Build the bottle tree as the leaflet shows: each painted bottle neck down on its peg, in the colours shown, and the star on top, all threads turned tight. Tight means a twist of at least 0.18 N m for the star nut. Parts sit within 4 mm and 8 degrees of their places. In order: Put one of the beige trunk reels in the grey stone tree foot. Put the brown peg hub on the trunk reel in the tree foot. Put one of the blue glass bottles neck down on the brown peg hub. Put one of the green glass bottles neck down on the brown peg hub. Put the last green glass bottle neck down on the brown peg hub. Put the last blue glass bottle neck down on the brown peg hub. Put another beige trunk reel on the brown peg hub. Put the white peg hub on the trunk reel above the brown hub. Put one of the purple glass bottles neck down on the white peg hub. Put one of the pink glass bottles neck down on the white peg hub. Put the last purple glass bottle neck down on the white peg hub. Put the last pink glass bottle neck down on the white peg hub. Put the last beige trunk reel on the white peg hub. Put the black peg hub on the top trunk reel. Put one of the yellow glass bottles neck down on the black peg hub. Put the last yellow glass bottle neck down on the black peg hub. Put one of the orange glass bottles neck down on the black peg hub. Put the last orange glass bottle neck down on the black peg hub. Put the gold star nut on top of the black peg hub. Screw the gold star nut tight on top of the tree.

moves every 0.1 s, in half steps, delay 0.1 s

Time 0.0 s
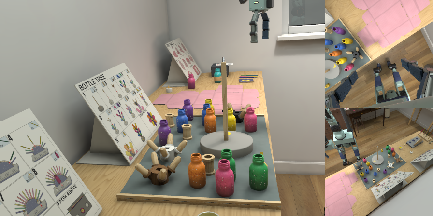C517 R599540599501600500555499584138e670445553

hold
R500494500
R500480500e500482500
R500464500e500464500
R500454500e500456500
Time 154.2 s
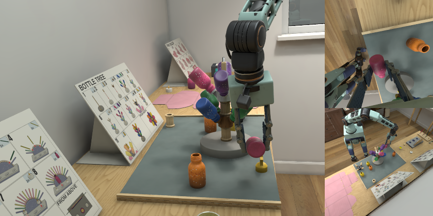C517 R553584449511597520401509511043e595477488

R535422563456466495500
R533424562455466497500
R531426562458466501500
R528432563459468503500e570482630
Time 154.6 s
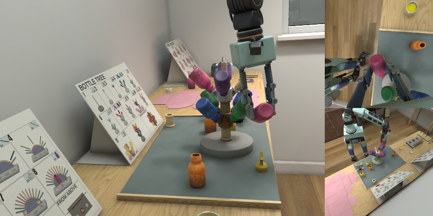C517 R561567462512599491402510483043e608460518

R529434566459468506500e573500629
R528436570458468508500e575514628
R527436576456466511500
R525434580454466515500
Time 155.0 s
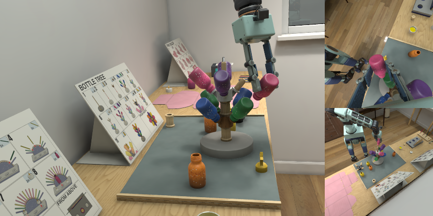C517 R567553476511593465409495459043e624457545

R523436583454466519500
R519444581456468520500
R505466570463474520500
R491490555471480518500
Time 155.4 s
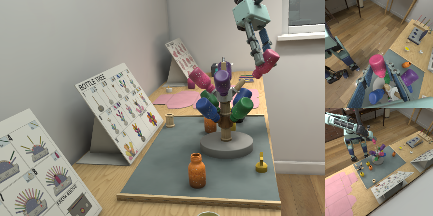C517 R572541493509579440423467445043e642469571

R482510534482488510500
R479520516494494503500
R486514504
hold
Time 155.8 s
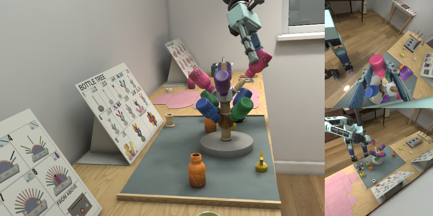C517 R569543500510573432431456443043e643482579

hold
R500500500
hold
hold
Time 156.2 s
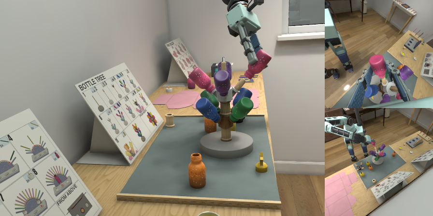C517 R569543500510573432431456443043e643482578

hold
R492504505500502500500
R484510507
R480518507
R481522505
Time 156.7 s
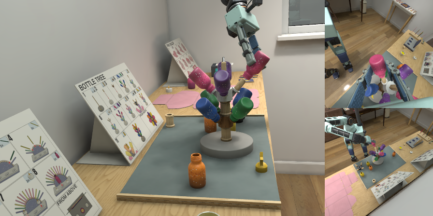C517 R567544500509573432430456443043e642483578

R482526503
R478528506
R479526504
R484520504
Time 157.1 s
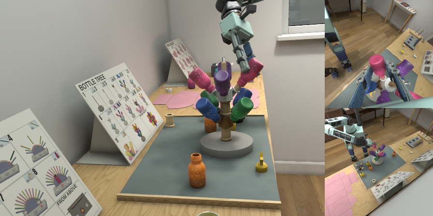C517 R563550501510573432430456443043e638486578

R492510502
hold
hold
R502498501500500500517
